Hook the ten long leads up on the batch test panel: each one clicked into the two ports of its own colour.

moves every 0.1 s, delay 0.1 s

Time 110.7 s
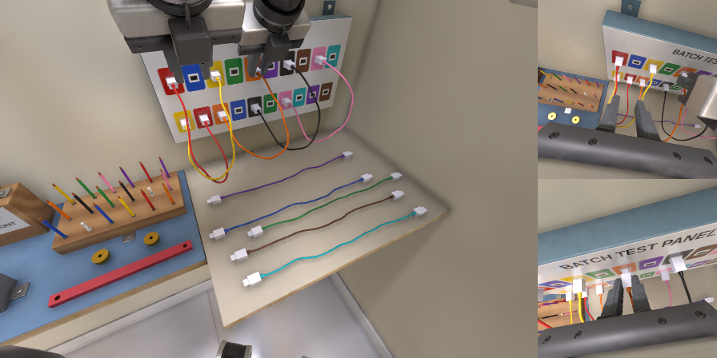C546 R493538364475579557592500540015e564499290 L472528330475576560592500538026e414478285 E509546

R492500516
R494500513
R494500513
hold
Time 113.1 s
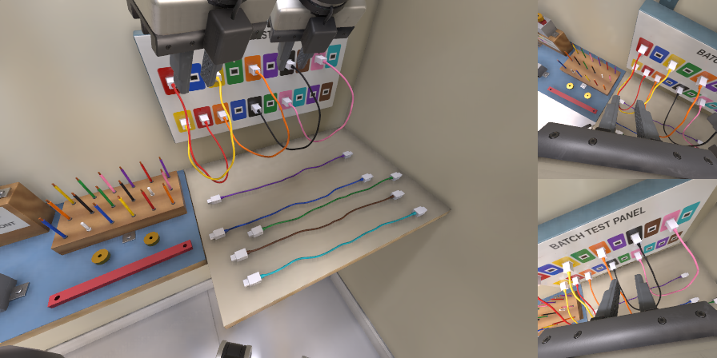C546 R511530348485576563598501521026e580489279 L476527319458580543573502568026e427473285 E509546

R544505473501517501500e527492475 L506512478498481499500
R544512474501518500500 L507516477499481499500
R544517477501518500500 L507521477499482499500e521497500
R542524481501519500500 L507527479500483500500
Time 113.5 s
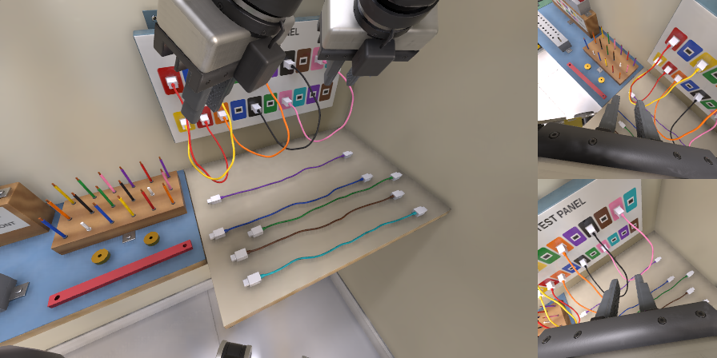C546 R530533336501575566600502496026e592486268 L478533309449581528552503586026e436472286 E509546

R539529485501519500500 L506531480501483500500
R536535490500519500500 L505536482501484500500
R533539494500520500500e503508506 L505539485501484500500
R529542499501520500500e497509512 L503541488502484501500
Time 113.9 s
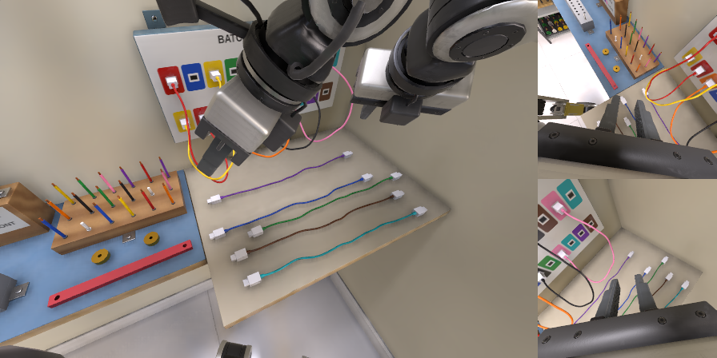C546 R546547331519574564595503469026e599489265 L481547301443581516529502596026e445472288 E509546

R526543502501519500500e494513517 L502542491502484501500
R523543505500519499500 L500543494501485501500
R520542508499519499500 L498542497501485501500e518518514
R516541512499519500500 L495540501501485500500e513519514
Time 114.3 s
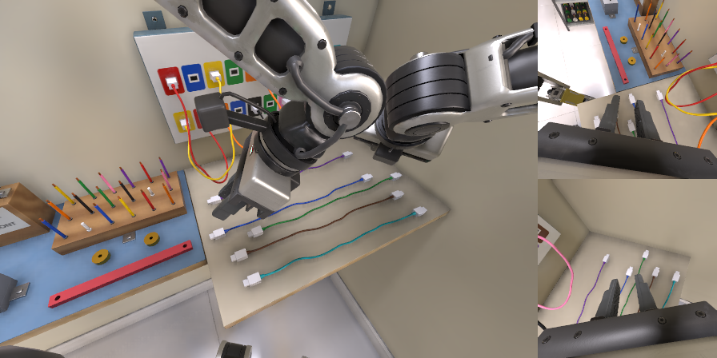C546 R557565332537574557582502443026e597494272 L481566298439579504506500600026e455479294 E509546

R512538514499519500500 L494537505500484500500e507521515
R508534517499519499500 L492533510499483500500e499525519
R504530519499519499500 L491530514499483500500e488531524
R502525519499519500500 L490526515500484500500e480532524
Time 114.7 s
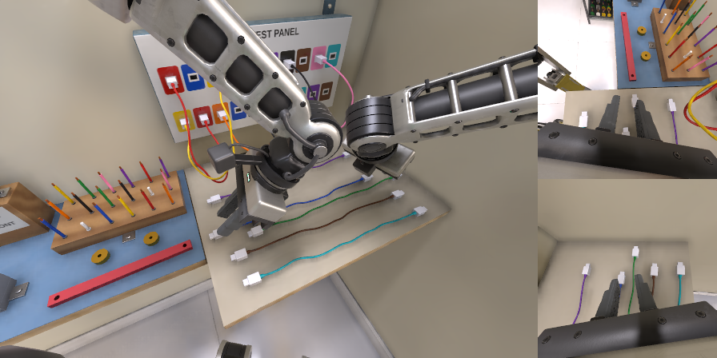C546 R562581338552574542562501422026e589504283 L478581300439579489482500598026e459488300 E509546

R501522517499517500500 L489522513500484500500e479529519
R501515513500513500500 L491515510500487500500e482521513
R500509509500509500500 L494510507500490500500e486515508
R500504505500505500500 L497505503
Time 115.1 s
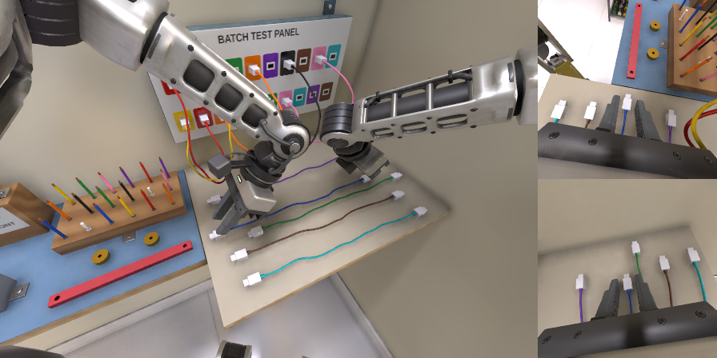C546 R563589345561574528543500410026e580513290 L474590305443578476461500592026e451500309 E509546

hold
hold
hold
R500507500 L500507500e496509504
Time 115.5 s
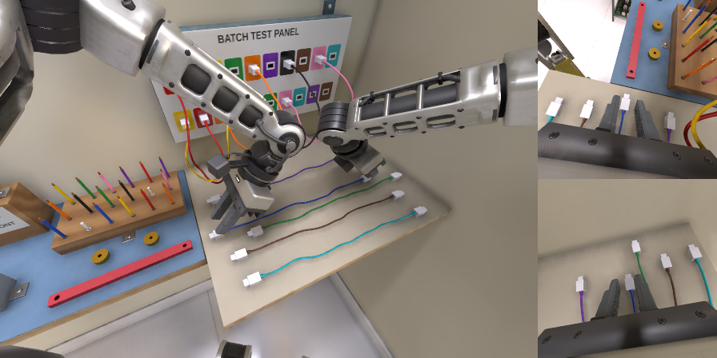C546 R563590346561574527540499408026e578514292 L474590306444578474458500591026e449502310 E509546

R500514499 L500514499500501499500e494518507
R500517500 L500516500e495519507
R500514500e501512502 L500514500e497516505
R500510500e504512501 L500510500e498513504
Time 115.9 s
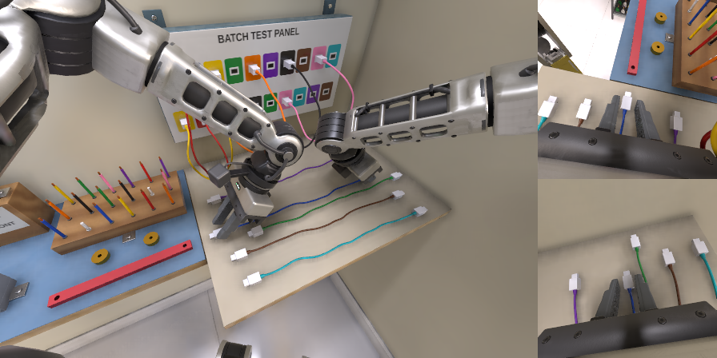C546 R563595346562574527540500408026e578517292 L474595306444579475459500591026e447508312 E509546

R500507500e504510500 L500507500e497510503
Re503505500 Le498507502
hold
L500501500500500500500
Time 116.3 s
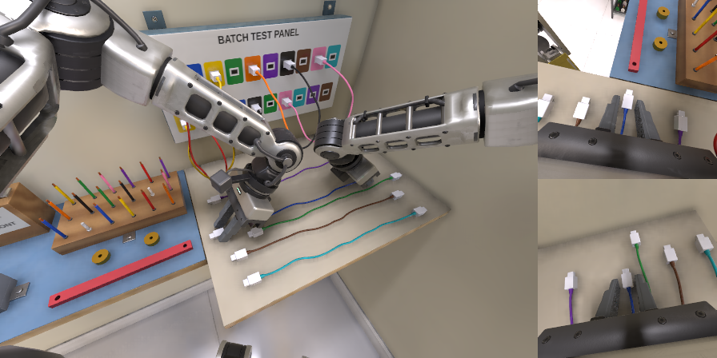C546 R563598346561574527540500408026e579521293 L474598306444579475459500591026e446512313 E509546

hold
R500501500500499500474 L500501500500500500474
hold
hold
hold
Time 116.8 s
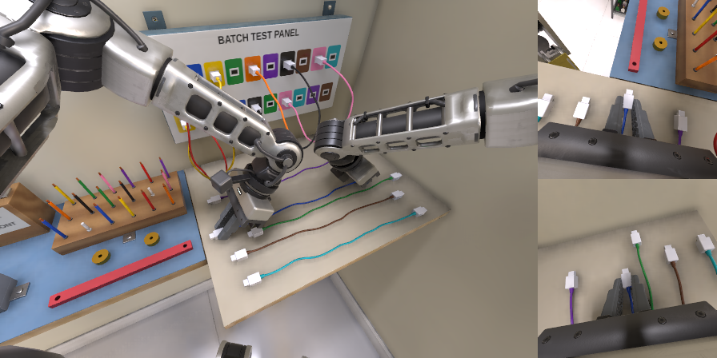C546 R563598346561574528541500409015e579521293 L474598306444579475459500591015e446512313 E509546

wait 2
R500494499 L500494499
R501487498 L500486499500501500500
R501477496500497500500 L502478497500503500500
R500472494500494500500 L504473495500506500500
R500470490500490500500 L507470492500511500500
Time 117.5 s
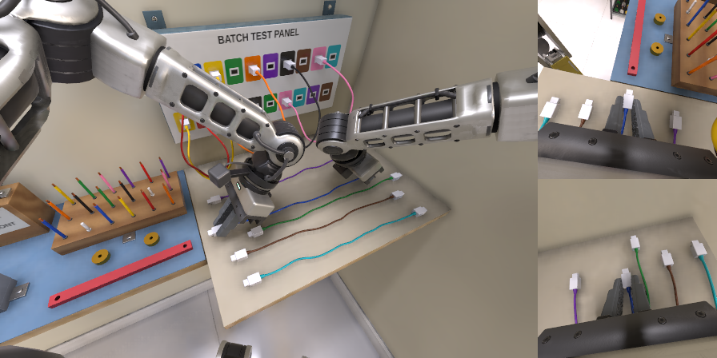C546 R563593345561574528543500410015e581518291 L474593305443579476461500592015e446509312 E509546

R500470486500486500500e520473483 L508469489500514501500
R499468482501483500500 L509468486501515500500
R496466480502482500500 L509467485502516500500
R492464481502481500500 L508465489502516499500
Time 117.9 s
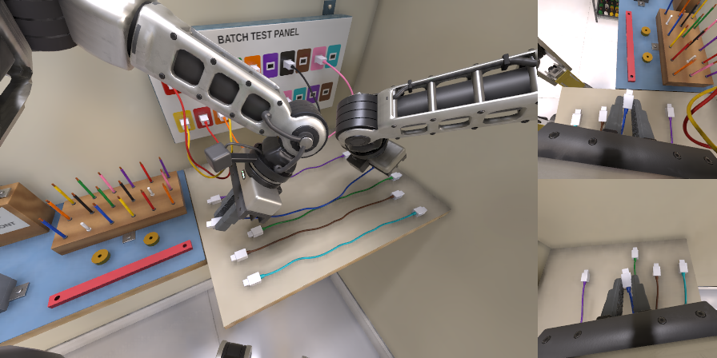C546 R563579339554574540560500420015e589507284 L477579301440579488479499598015e447500309 E509546

R489462483501481499500 L507463493502515498500e500474485
R484460486501482499500e511476477 L505460498502514497500e494474484
R479458488501482499500 L504459502502514497500e491471481
R475458491501481498500 L502459506501514496500e488470477
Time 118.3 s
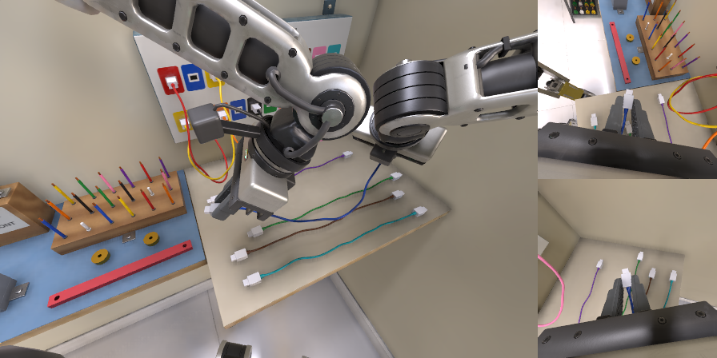C546 R558563332541572556580502440015e597497274 L480563298442581505502496600015e447489303 E509546

R472459493501481498500 L501460509501515496500e485471475
R467462497501481499500 L500461512501515496500e481476476
R463464502501482499500 L499462514501515495500e478483480
R460468507501482499500 L496465515500515496500e477485480
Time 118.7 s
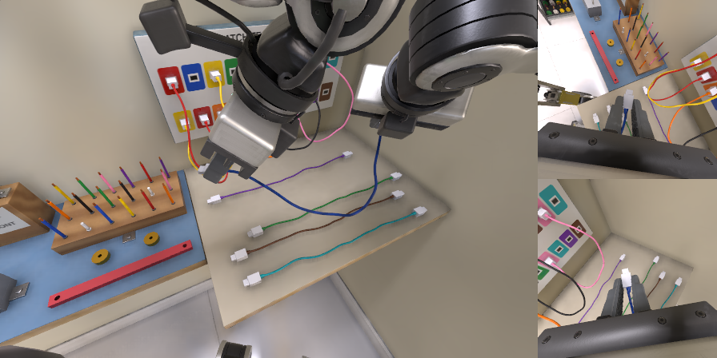C546 R546545329525571566593501464015e597489267 L481546301449584518523493597015e440477293 E509546

R457471511501481499500 L494468516500515497500e478489483
R455477514501481500500 L492473517499514499500e479496490
R453482518500481500500 L490478517499514500500e481501496
R452488521499481500500 L488484516499514502500e483502497
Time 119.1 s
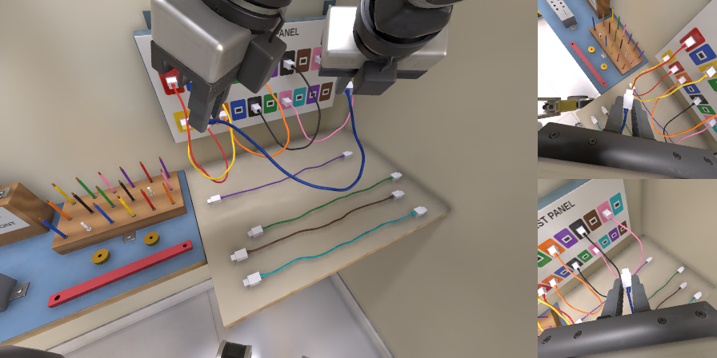C546 R528533333507570572600499491015e591485269 L479532308458587528544492590015e431473287 E509546

R452492522499482500500 L487488515500513504500e486500494
R454497523499483500500 L486492515500513505500e487498490
R455503523498484500500 L485495514501513505500e486500492
R458509523497486500500 L485498514501513504500e483504497
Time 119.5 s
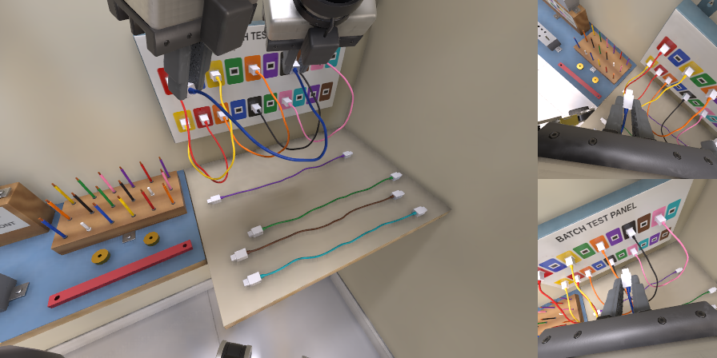C546 R507529342488571569598499518015e581487277 L473526314461585535561496579015e424473284 E509546

R462515521498487500500 L485500515501513504500
R468522519498489500500 L485503515501512504500
R475528516498492500500 L486504515502511504500
R483535512499495500500 L487504514502511503500
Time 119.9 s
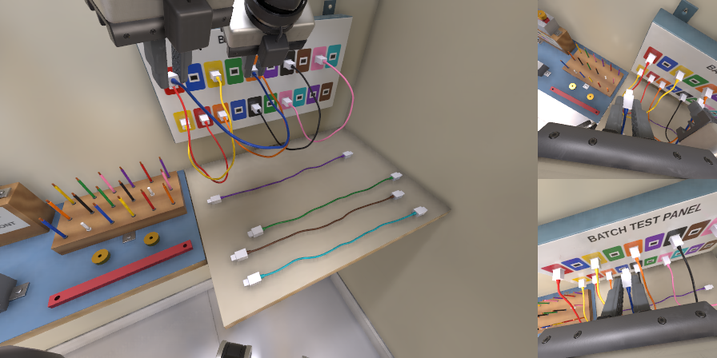C546 R491535351475574563593500537015e570494286 L467526321463582544575499566015e416476283 E509546

R490539508 L488504513502511502500
R496539505e494515508 L489505511501509502500
R499535503e497513506 L491505510501508502500
R500527501e498509504 L493504508501506501500
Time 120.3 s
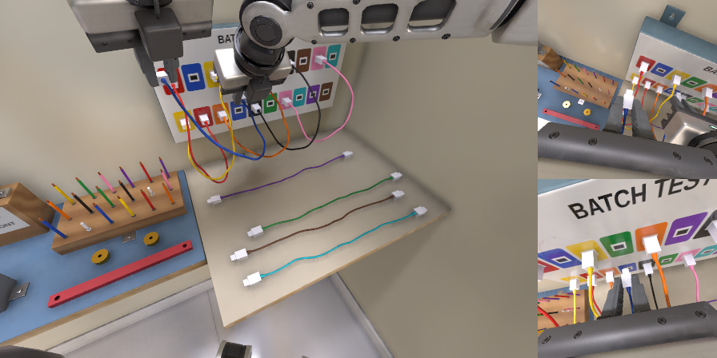C546 R485550355473574561591500541015e565502291 L462528326468580551584500553015e409480283 E509546

R500518500 L495503506501505500500
R500509500 L497502503
hold
hold
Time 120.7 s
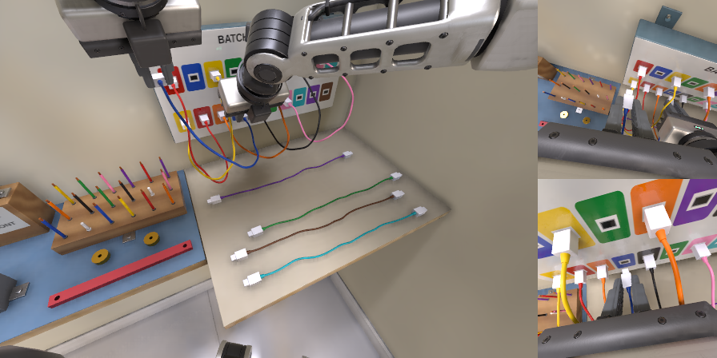C546 R485559356473574561591500541015e565505292 L459529329471579554588500547015e405483283 E509546

hold
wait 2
R499499504
R498499508
R496500509
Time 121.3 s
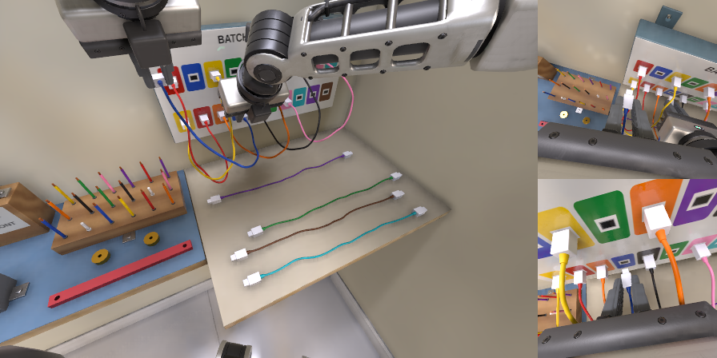C546 R485559357473574561591500541015e564505292 L459529329471579554588500547015e405483283 E509546

R496500508
R496500509
R495500512
R494500514
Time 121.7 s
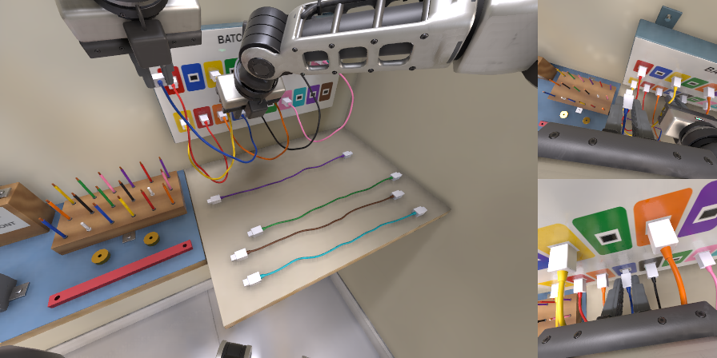C546 R484559360473575561591500541015e562507293 L459529329471579554588500547015e405483283 E509546

R493500516
R495500513
R495500513
hold
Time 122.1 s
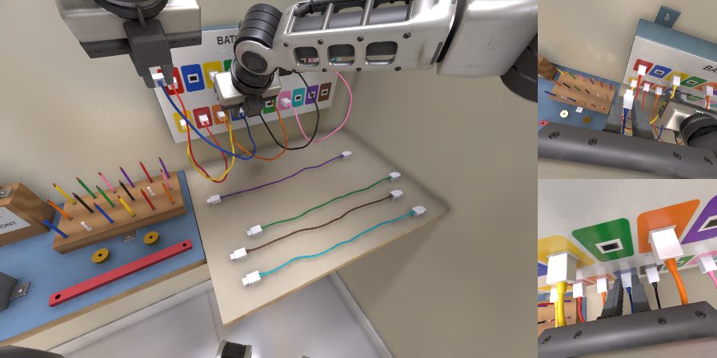C546 R483559362474576560591500541015e559508295 L459529329471578555588500547015e405483284 E509546

R495500512
R498500506
R501500499
R501500498
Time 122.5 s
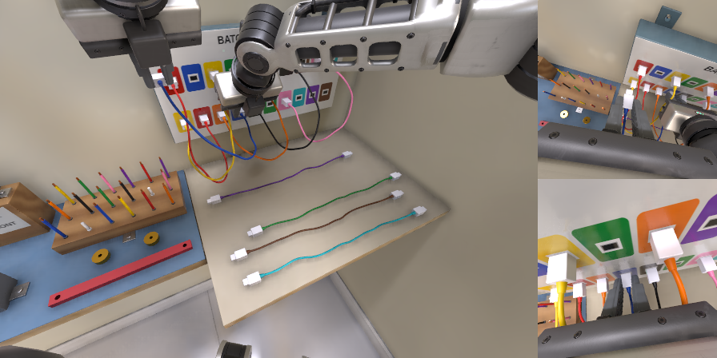C546 R483559361473575560591500541015e560508294 L459529329471579554588500547015e405483283 E509546

hold
hold
hold
R500500498500500500511
hold
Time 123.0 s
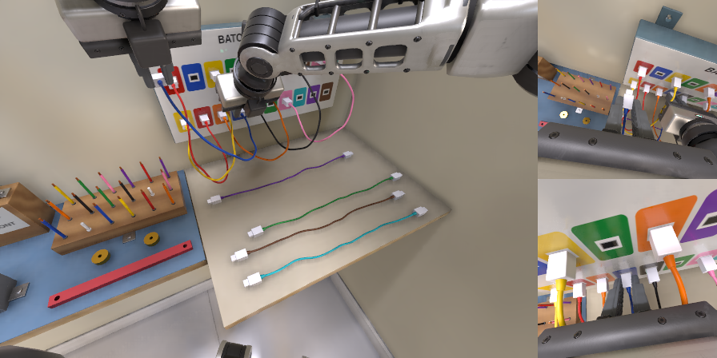C546 R483559361473574561591500541015e562508294 L459529329471579554588500547015e405483283 E509546

R501499499
R503494497 L499500503500501500500
R504487493 L498499507500502499500
R506479487e509483493 L497498510499502499500
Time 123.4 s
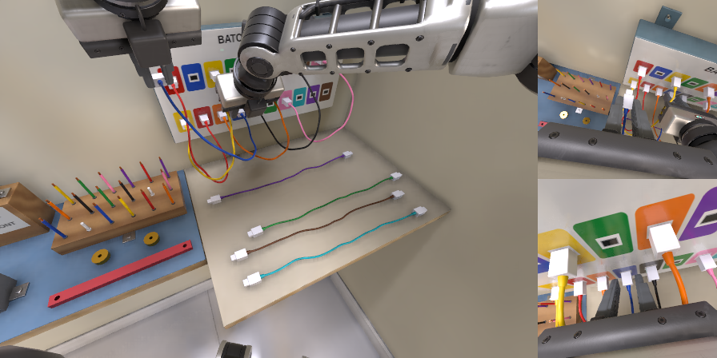C546 R484558360473574561591500541026e562507293 L459529330471579555588500547015e405483283 E509546

R507473482 L498499512499502499500
R510468479 L501500514500503499500
R511466478 L503501516500503499500
R513466478500499500500 L506502516500503499500
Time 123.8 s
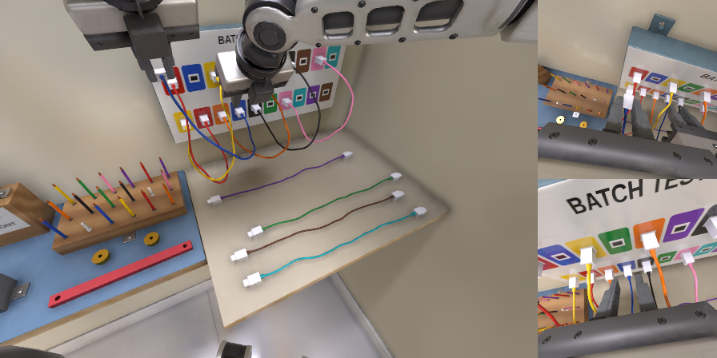C546 R487547353473574561591500540026e567500290 L459529335474580555590499544015e404485284 E509546

R516468479 L510504515
R522473483499498500500e524487484 L515507514501501501500e517496510
R526479488499497501500e527492484 L520510513501500502500e524494512
R526485494 L517512512
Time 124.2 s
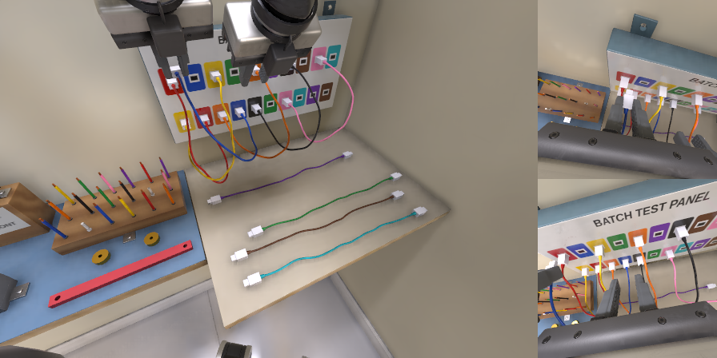C546 R494534344472574561591500542026e577493283 L463531341476580556591499541015e408485288 E509546

R523491499499499500500 L510514512501500501500
R517495502 L501514511
R512499503499500499500 L498511509500501500500
R508500503 L498506505
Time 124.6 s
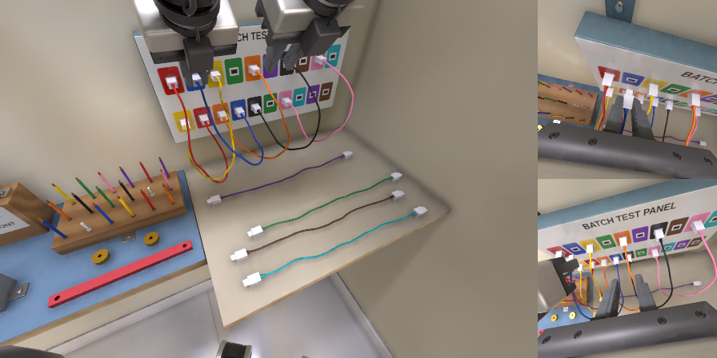C546 R504529343470574560590501544026e585493279 L468536346474578556591500541015e414485292 E509546

hold
hold
hold
L498500504
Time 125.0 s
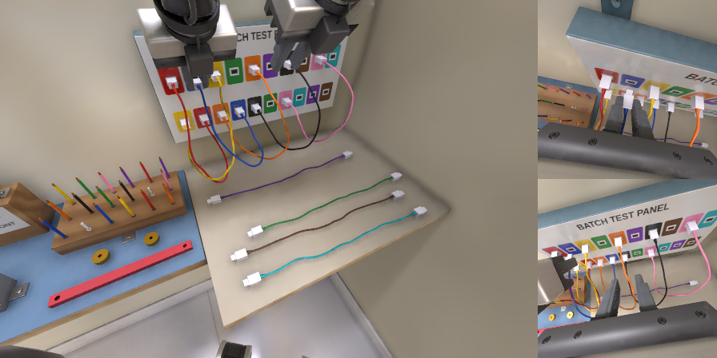C546 R506529344470575559590501544026e586493279 L467538348475579556591500541015e413486293 E509546

L496500508
L495500509
L496500509
L496500510
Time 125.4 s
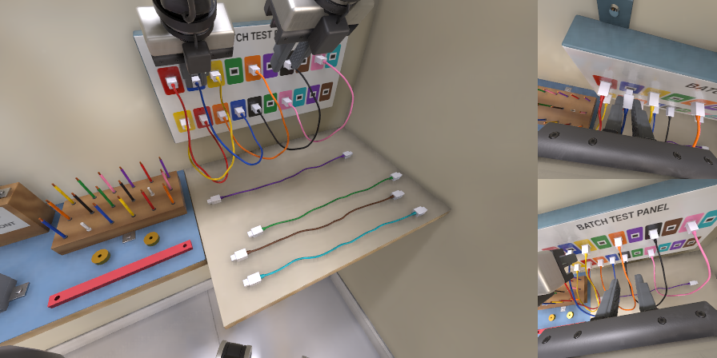C546 R506529344470575559590501544026e586493279 L466538351475579556591500541015e413487293 E509546

L495500512501500500500
L493500515
L491500517
hold
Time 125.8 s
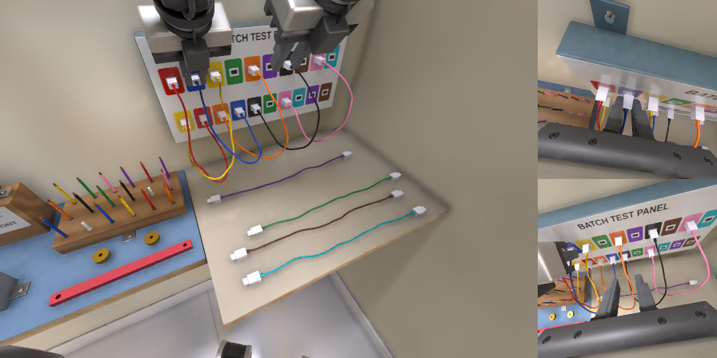C546 R506528344470575560590501544026e586493280 L465538353476580555592500540015e412488294 E509546

L493500513
hold
L494500512
L497500506
L499500499
L500500498
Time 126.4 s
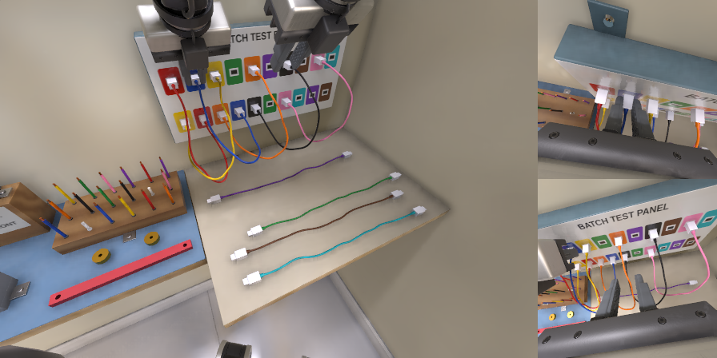C546 R506528344470575559590501544026e586493279 L464538353476580555592500540015e412489294 E509546

hold
hold
L500500498500500500511
hold
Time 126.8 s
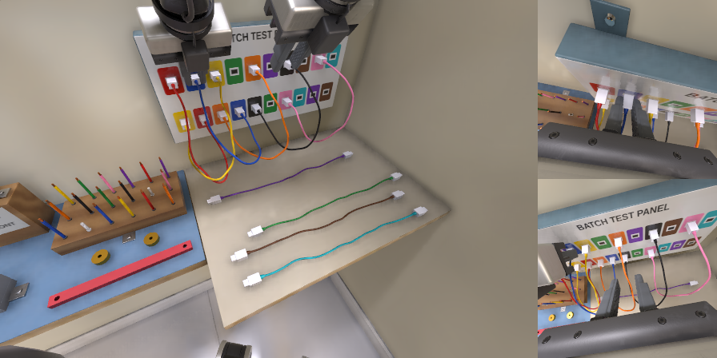C546 R506529344470575559590501544026e586493279 L465538353475578557592500540015e412488293 E509546

hold
hold
R503500499500501500500 L501497498
R509499497500504500500 L503492493
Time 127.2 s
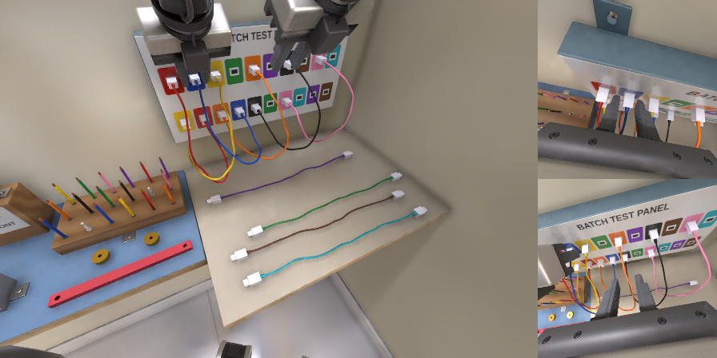C546 R506529344470575559590501544026e586493279 L465538352475578557592500540026e412488293 E509546

R517499495500507500500 L507488486500498500500
R522500494500510500500 L512487479499495500500
R527501493500512500500 L515488473499492500500e518483495
R531502492500514500500 L517490469500490500500
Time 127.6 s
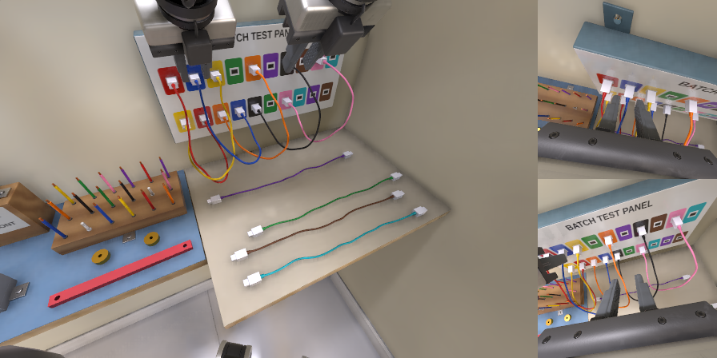C546 R512528342476575562594501535026e590492276 L468534347473579556590500543026e414485292 E509546

R534504491501515500500e515495484 L519492465500487500500
R537506490501516500500e515496483 L521495463499485500500
R539509491500517499500e516499485 L522498462499483500500
R540513491500518499500e515502487 L523503462499482500500e539482491
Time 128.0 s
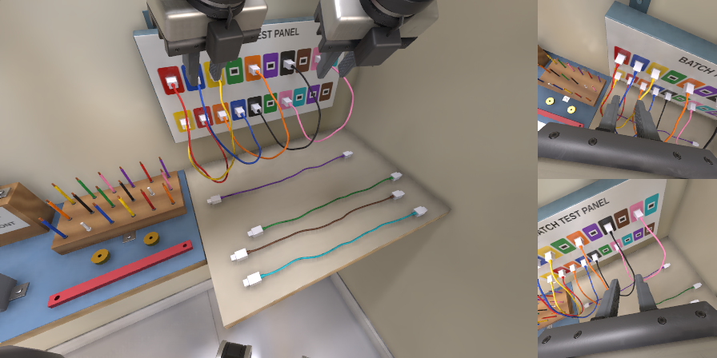C546 R526530338490574566599501514026e597491269 L475530332464579550581500559026e425478290 E509546

R540517493500518500500e514503488 L522507465499481500500e541482488
R539520494500518500500 L521511467499481499500e538489492
R538524496500518499500 L519517470499481499500
R536528499500518499500 L517524474499481500500
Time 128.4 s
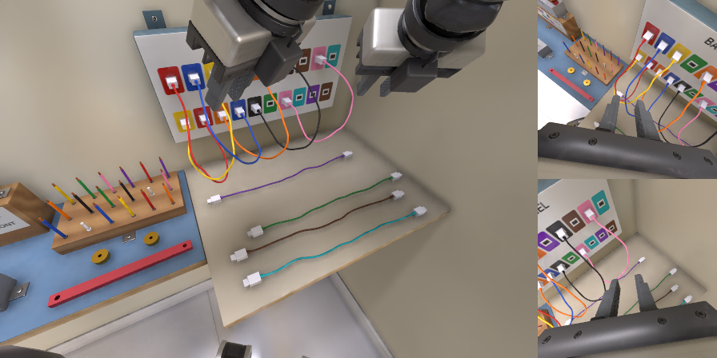C546 R543537335508574567599501487026e603492264 L485533317452579537562500579026e442471286 E509546

R535530501501518499500 L515530479499481500500
R534532503501517499500 L513533484499481499500
R532535504500517500500 L510537488499481499500
R531537506500518500500e500513509 L509540491499481499500e523516511
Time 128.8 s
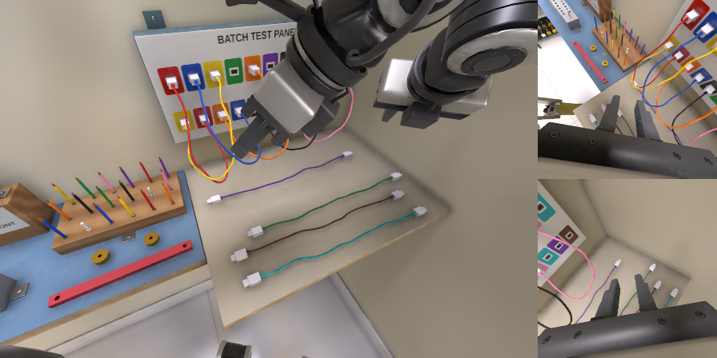C546 R559550334526573563592500462026e606497265 L491545307444580521537501593026e455475289 E509546

R530538507500518499500 L507542494500481499500e520519513
R527538507499518499500 L505543496500481499500e516525518
R525538508499518500500 L504545497500482500500e514528519
R523537509500517501500 L504544499501482500500e515528516
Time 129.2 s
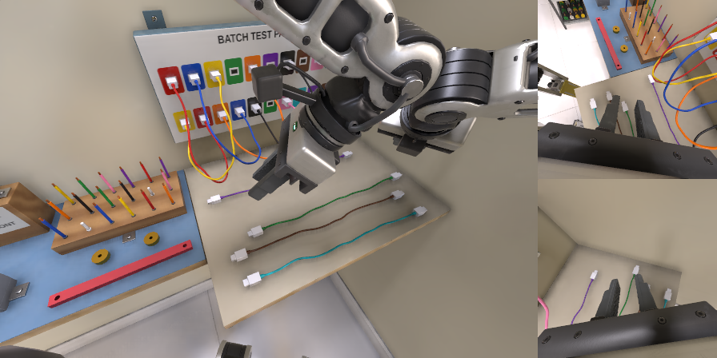C546 R571566337542573553579499439026e605504270 L494562304441580504509502600026e464483295 E509546

R520535509500517501500 L503541500501483501500e511530517
R516532510500516501500 L502538502501483502500e504536521
R512528512500516501500 L499533504500484501500e497535520
R508523513500516500500 L495526506500484501500
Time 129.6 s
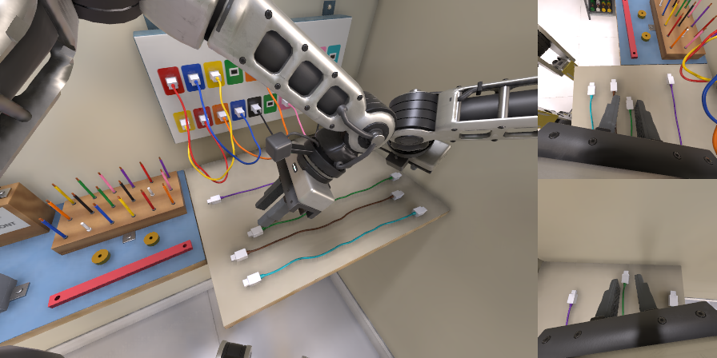C546 R580581341553574541561500421026e602512277 L496581304440579489483500599026e469497303 E509546

R503517511500514500500 L494518506500486500500
R500511509500511500500 L494512506500489500500
R500507506500507500500 L496507504500493500500
L498503502
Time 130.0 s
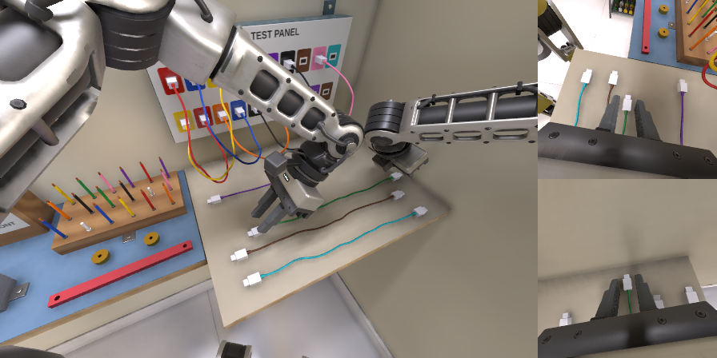C546 R583589346561574529543500410026e595518284 L494589306443578477463500593026e467505307 E509546

hold
hold
hold
R500507500 L501507500500499500500e496509504
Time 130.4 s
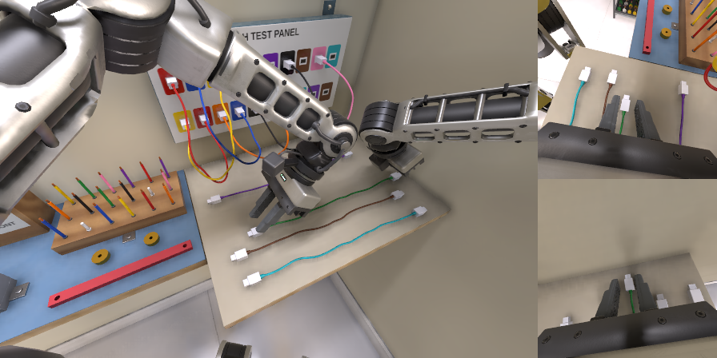C546 R583590347561574527541500409026e594519285 L493590307443578475460500592026e466506308 E509546

R501515500 L501514500e496518507
R501517501 L500517501
R500514501 L500514500
R500510500 L500510500
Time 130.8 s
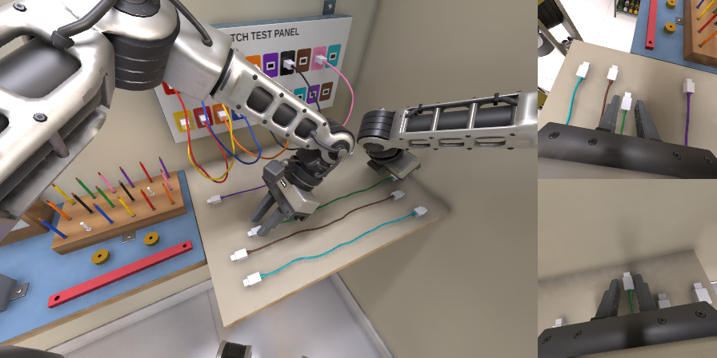C546 R583594347561574527541500409026e594521285 L493595307443578475460500591026e465511310 E509546

R500507499 L500507500
hold
hold
R500501500500500500474 L500501500500500499474
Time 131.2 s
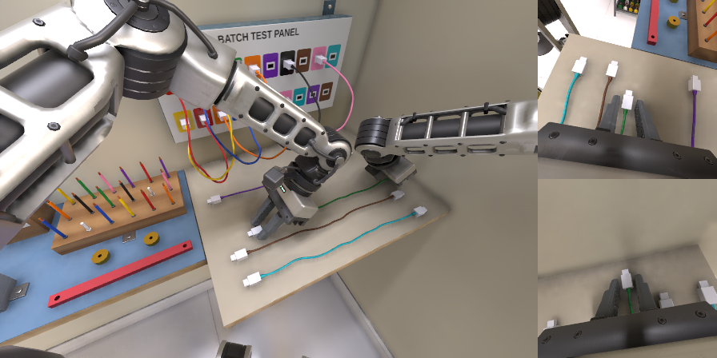C546 R583597347561574527541500409026e593523286 L493598307443578475460500591026e466513310 E509546

hold
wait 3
L500501499500500500500
hold
hold
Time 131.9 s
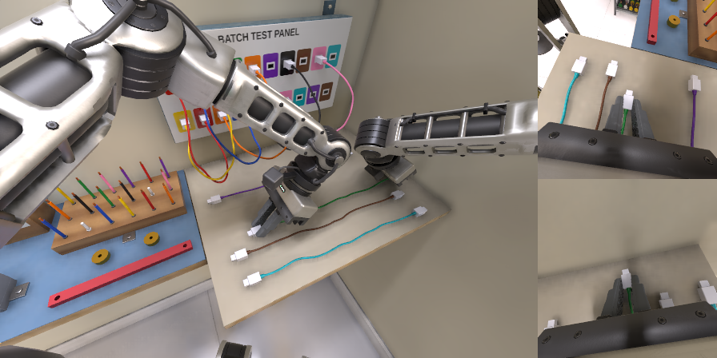C546 R583597347561574528541500409015e593523286 L493598307444579475460500591015e466513310 E509546

R500494499 L501494499
R500486498499499501500 L502486498500501500500
R501476496500497500500e508483492 L503477497500503500500
R501472494500494500500e512480488 L504472495500506500500
R499470491500489500500e515478484 L504469494500510500500
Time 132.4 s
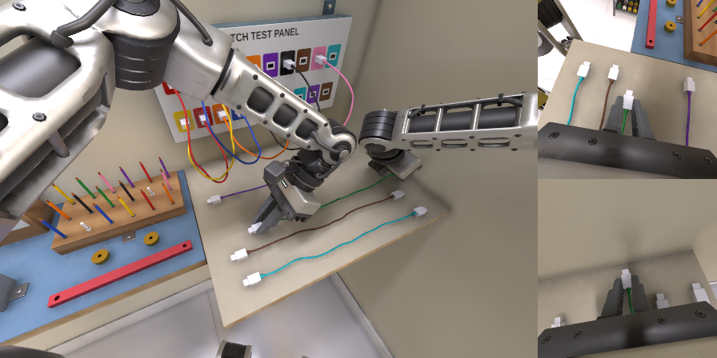C546 R583592346560574529543500410015e595519284 L494592306443579476461500592015e465510309 E509546

R497469489500486500500 L505468493500514500500
R493466488500484499500 L504467494500515499500
R488463489500482499500 L502465495500515498500
R483461490501482498500 L499464497500515498500
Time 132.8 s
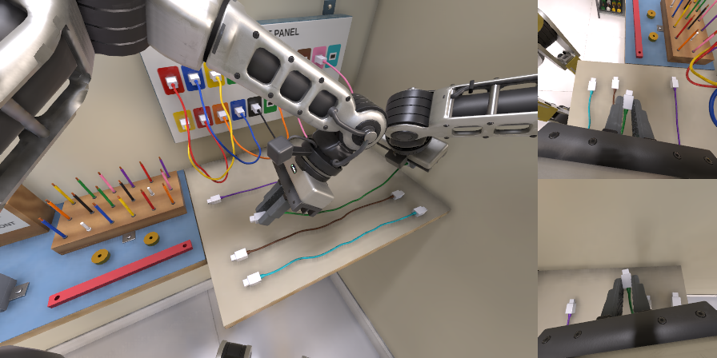C546 R581578341554574540560500420015e602510276 L496579304441580487479500598015e465500306 E509546

R480460491501482499500e509480481 L497463498500515498500
R478460492501481499500e507480481 L497464500500515498500
R476460493501481499500e506482482 L498464501500515498500
R474461494501481499500e504485484 L497465502500515499500e489477486
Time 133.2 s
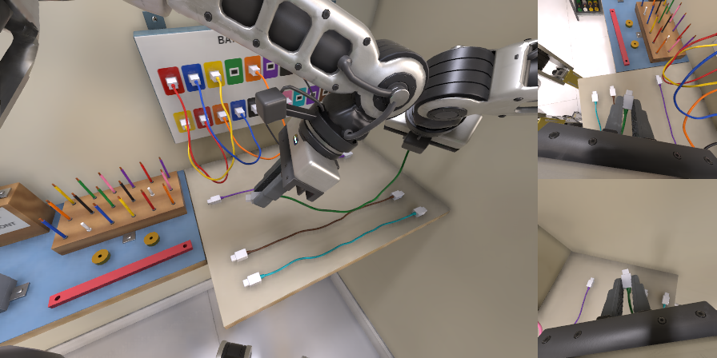C546 R573561337542572555580500440015e607502267 L495563303442582501502500600015e460491302 E509546

R472462496501481500500e503487486 L496466504501514499500e490473480
R470464499502481501500e500489490 L495468505500514499500e489474479
R467466502501481501500 L495469506500514499500e488476479
R464469507501481501500 L494471508500514500500e487481483
